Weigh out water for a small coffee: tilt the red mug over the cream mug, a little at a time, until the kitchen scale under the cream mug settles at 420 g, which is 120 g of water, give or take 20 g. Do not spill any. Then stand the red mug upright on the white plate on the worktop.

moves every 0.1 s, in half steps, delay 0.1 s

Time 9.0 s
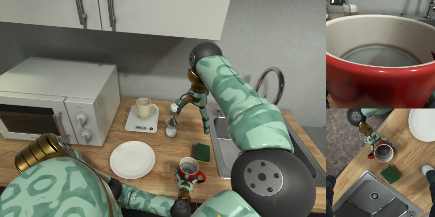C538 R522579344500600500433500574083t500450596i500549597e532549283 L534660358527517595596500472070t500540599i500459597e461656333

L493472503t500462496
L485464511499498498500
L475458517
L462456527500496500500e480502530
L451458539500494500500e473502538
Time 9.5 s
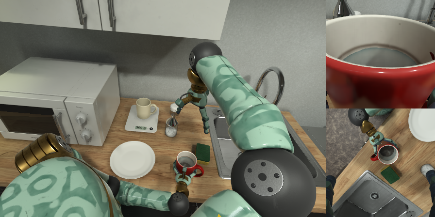C538 R522579344500600500433500574083t500450596i500549597e532549283 L529652362526517595597500474070t500539599i500458597e458657337

L441460550500492500500e463502540
L429464557500492500500
L420468563500492500500
L418470566500492500500
L420470567500492500500e438492544
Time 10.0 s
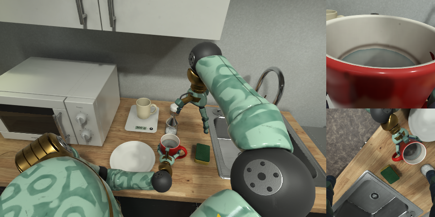C538 R522579344500600500433500574083t500450596i500549597e532549283 L510643378519517597598500481070t500539599i500458597e444657347

L422470566502490499500t500463496i500562473e441486545
L429472568502488499500e448484542
L441472571499488498500e461482536
L456472576498486496500e478480534
L470474581498484494500e495480533
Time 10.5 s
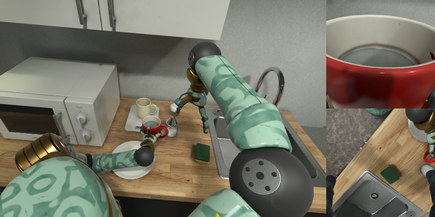C538 R522579345500600500433500574083t500450596i500549597e532549283 L493636398509517598600499491070t500539599i500458597e431653358

L485476585498482494500e514480531
L497476589499480494500e533478531
L509476590499478492500e548474529
L514476592499478492500e557470530
L514478592499478492500e561464530
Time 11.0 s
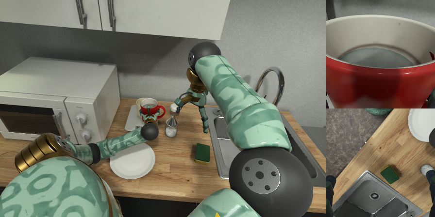C538 R522579345500600500433500574083t500450596i500549597e532549283 L493631423491519598599492510070t500539599i500458597e440647366

L514480592500478491500e563458529
L512482588500478491500
L509484581500480489500
L506486569500482485500
L500486556501486482500t500464496i500563472
